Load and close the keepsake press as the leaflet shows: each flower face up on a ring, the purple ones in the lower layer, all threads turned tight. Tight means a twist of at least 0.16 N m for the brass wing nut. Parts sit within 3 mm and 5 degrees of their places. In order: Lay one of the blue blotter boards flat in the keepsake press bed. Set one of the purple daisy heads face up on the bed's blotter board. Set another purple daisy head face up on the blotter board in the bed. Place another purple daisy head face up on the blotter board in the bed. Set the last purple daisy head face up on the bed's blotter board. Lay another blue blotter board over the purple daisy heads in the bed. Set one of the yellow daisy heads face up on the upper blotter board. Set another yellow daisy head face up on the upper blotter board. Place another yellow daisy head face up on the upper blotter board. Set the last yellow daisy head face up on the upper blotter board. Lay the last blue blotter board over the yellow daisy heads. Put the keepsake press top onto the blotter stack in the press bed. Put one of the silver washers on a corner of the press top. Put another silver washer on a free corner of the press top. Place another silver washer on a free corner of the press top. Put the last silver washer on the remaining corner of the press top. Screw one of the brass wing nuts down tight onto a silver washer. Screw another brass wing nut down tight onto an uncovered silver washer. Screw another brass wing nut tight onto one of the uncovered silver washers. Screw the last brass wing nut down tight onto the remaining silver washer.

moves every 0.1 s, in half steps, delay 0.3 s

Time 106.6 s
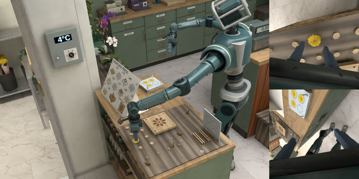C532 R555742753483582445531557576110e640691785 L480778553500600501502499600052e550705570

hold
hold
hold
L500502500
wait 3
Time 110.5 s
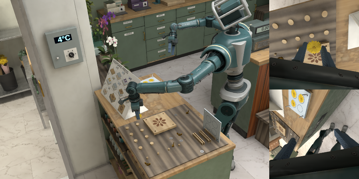C532 R556742753483582445531557576110e640691785 L486756580509599505501495600039e554698565

Re499500498 L545464612e487496512
L544472614502500499500
L544480614
L545490616501500502500
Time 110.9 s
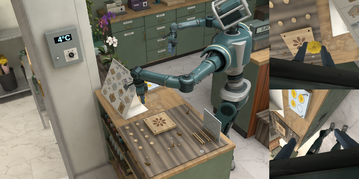C532 R556742753483582445531557576110e640691785 L495745604510599506501493600039e555696564

L542498615499498502500e463512544
L540506615499498502500
L536514617499498504500
L532524616497498505500
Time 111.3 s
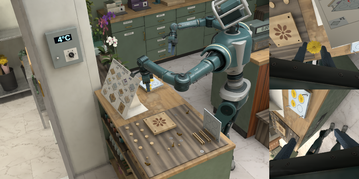C532 R556742753483582445531557576110e640691785 L505740629509599507501493600039e549698570

L530530616497498503500
L526536615497498503500
L521542613497496505500
L515548608497496505500
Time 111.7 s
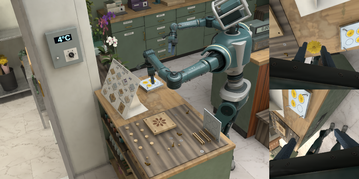C532 R556742753483582445531557576110e640691785 L513744655506600505499495600039e539702585

L511554607497496505500
L506558607497496505500
L504560605497496505500
L499564604499494504500
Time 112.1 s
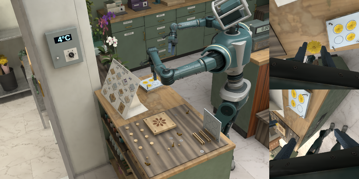C532 R556742753483582445531557576110e640691785 L518753680504600503497497600039e533708607

L497562595499494504500
L498540557
hold
L496500499
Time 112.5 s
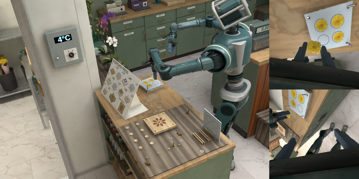C532 R556742753483582445531557576110e640691785 L519766704501600501493500600039e534713631

hold
hold
hold
hold
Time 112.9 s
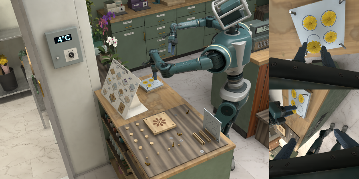C532 R556742753483582445531557576110e640691785 L518772711500600500491500600039e536715639

L499500498
L499498498
hold
hold
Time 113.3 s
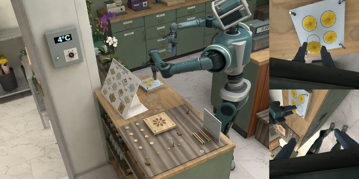C532 R556742753483582445531557576110e640691785 L518772711500600500492500600039e536715639

hold
L499532498
L499560498
L500556500
L498536501500500500508
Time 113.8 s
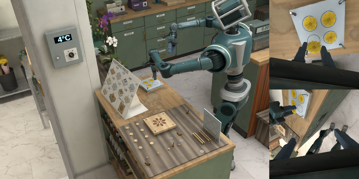C532 R556742753483582445531557576110e640691785 L518771711500600500492500600039e535715639

L500518500
hold
hold
hold
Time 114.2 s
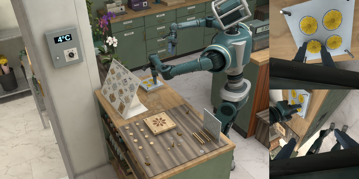C532 R556742753483582445531557576110e640691785 L518782711500600500492500600040e537720640

hold
L500462500
L503428495501500498497
L519440473509500489500
L541468448520502475500
